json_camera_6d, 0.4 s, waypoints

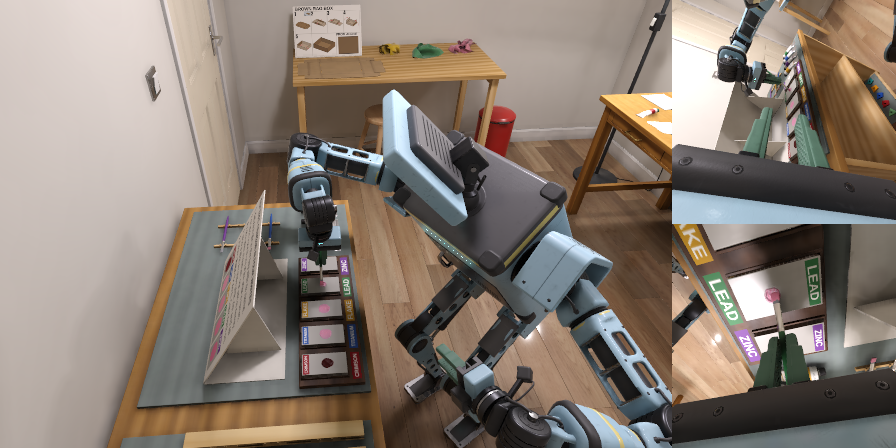R -44 102 1271, 0 65 76, -100 5 -5, 8. L 219 269 906, -42 -39 82, 23 83 51, 28. Base. Camera 972, -1 -78 -63
{"right": {"position": [-0.044, 0.102, 1.271], "rotation": [0.070, 0.759, -0.647, -0.998, 0.052, -0.047], "gripper": 0.008}, "left": {"position": [0.219, 0.269, 0.906], "rotation": [0.876, -0.407, 0.257, 0.234, 0.827, 0.512], "gripper": 0.028}, "base": [0.000, 0.000, 0.000]}

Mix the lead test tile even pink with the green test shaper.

{"right": {"position": [-0.037, 0.100, 1.275], "rotation": [0.069, 0.757, -0.650, -0.998, 0.051, -0.047], "gripper": 0.005}, "left": {"position": [0.219, 0.268, 0.907], "rotation": [0.876, -0.404, 0.265, 0.230, 0.831, 0.507], "gripper": 0.028}, "base": [0.000, 0.000, 0.000]}
